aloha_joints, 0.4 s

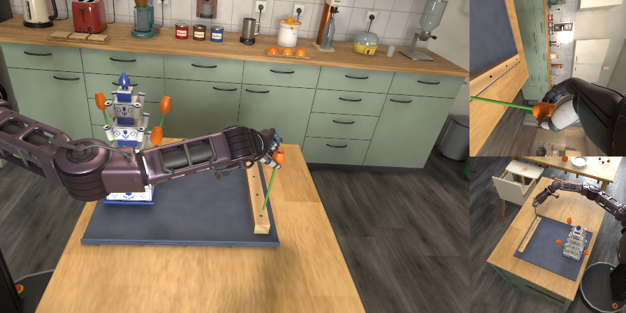R joints 82 53 -71 54 123 -46 -102, 686 -341 1094, 73 -7 -68, 28 94 20, 25, tips 13 21 104, 20 59 105, 5 60 105, -8 34 49, -18 33 45. Torso joints 686. Base. Camera 294 -925 1534, 37 76 -54, 92 -38 9
[1.430, 0.920, -1.233, 0.941, 2.150, -0.808, -1.773, 0.31, 0.013, 0.021, 0.104, 0.020, 0.059, 0.105, 0.005, 0.060, 0.105, -0.008, 0.034, 0.049, -0.018, 0.033, 0.045, 0.686, 0.000, 0.000, 0.000]

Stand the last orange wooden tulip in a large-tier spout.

[1.437, 0.918, -1.232, 0.937, 2.146, -0.815, -1.769, 0.13, 0.014, 0.036, 0.100, 0.019, 0.051, 0.103, 0.005, 0.052, 0.102, -0.008, 0.035, 0.047, -0.018, 0.034, 0.044, 0.686, 0.000, 0.000, 0.000]
